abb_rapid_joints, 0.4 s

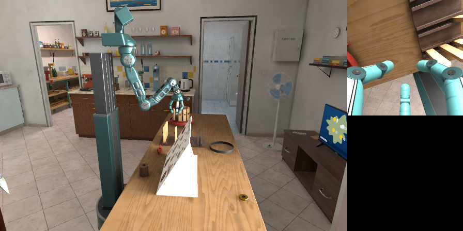R joints -13 11 124 14 -105 162, 412 94 188, -11 -8 -99, -77 -62 14, 48, tips 0 -32 153, 28 16 153, -28 16 152. Torso joints 798. Base. Camera 530 -1554 635, -8 96 -28, 100 8 0
MoveAbsJ [-13.1,11.2,124.2,13.9,-105.3,161.6], vmax, fine, tool0;
g_MoveTo 48.1;
Set_thumb [0.0,-32.3,152.6];
Set_index [28.3,16.3,152.7];
Set_middle [-27.9,16.1,152.3];
Set_torso [797.8];
Set_base [0.0,0.0,0.0];

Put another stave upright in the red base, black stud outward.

MoveAbsJ [8.2,6.4,126.9,13.1,-99.5,162.8], vmax, fine, tool0;
g_MoveTo 48.2;
Set_thumb [0.0,-32.4,152.5];
Set_index [28.4,16.3,152.6];
Set_middle [-28.5,16.4,152.3];
